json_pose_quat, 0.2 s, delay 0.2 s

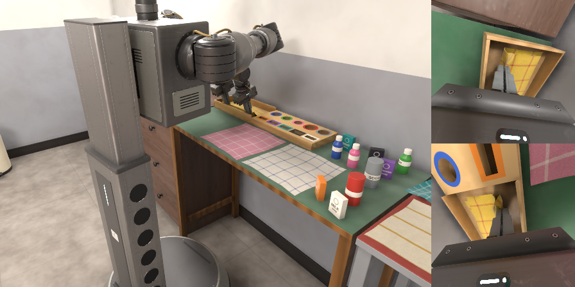R 586 44 32, 31 -5 -95, -94 14 -31, 2. L 611 212 32, 32 -5 -95, 94 -14 32, 2. Base. Camera -485 -829 547, 62 64 -44, 71 -70 -2
{"right": {"position": [0.586, 0.044, 0.032], "rotation": [0.104, -0.643, 0.749, -0.119], "gripper": 0.002}, "left": {"position": [0.611, 0.212, 0.032], "rotation": [0.123, 0.748, 0.643, 0.106], "gripper": 0.002}, "base": [0.000, 0.000, 0.000]}

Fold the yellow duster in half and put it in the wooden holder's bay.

{"right": {"position": [0.584, 0.043, 0.030], "rotation": [0.100, -0.644, 0.750, -0.114], "gripper": 0.000}, "left": {"position": [0.610, 0.213, 0.031], "rotation": [0.115, 0.748, 0.646, 0.099], "gripper": 0.003}, "base": [0.000, 0.000, -0.001]}
